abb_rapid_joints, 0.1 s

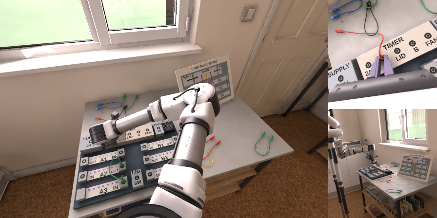R joints 42 98 -112 123 -132 75 -72, 739 70 65, 56 -15 -82, -26 -97 0, 11. Torso joints 604. Base. Camera 249 -23 670, 70 -20 -69, -28 -96 0
MoveAbsJ [42.3,97.9,-112.3,123.5,-132.4,74.6,-71.7], vmax, fine, tool0;
g_MoveTo 10.6;
Set_torso [604.0];
Set_base [0.0,0.0,0.0];

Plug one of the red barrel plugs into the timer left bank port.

g_MoveTo 25.6;
Set_base [-0.1,0.0,0.0];
